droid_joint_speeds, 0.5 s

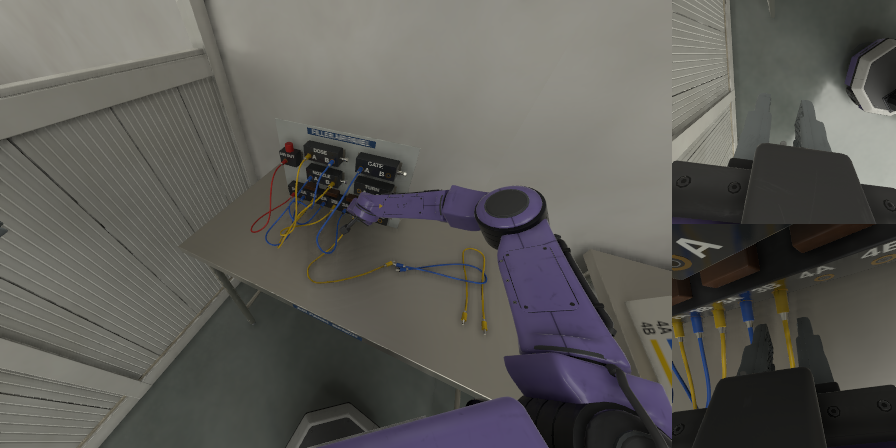R joints 102 27 48 74 56 42 -78, 720 -212 101, 64 -4 -77, -55 -73 -41, 25. L joints 135 62 53 51 -22 -120 -17, 535 566 382, 19 -20 -96, -71 -71 0, 25. Torso joints 824. Base. Head -11 46. Camera 130 -16 691, 68 -13 -72, -19 -98 0

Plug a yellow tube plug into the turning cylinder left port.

[0.27, 0.03, -0.21, 0.43, -0.09, 0.91, 0.66, 0.74, 0.00, 0.00, 0.00, 0.00, 0.00, 0.00, 0.00, 0.74, 0.000, 0.000, 0.000, 0.000, 0.00, 0.00]
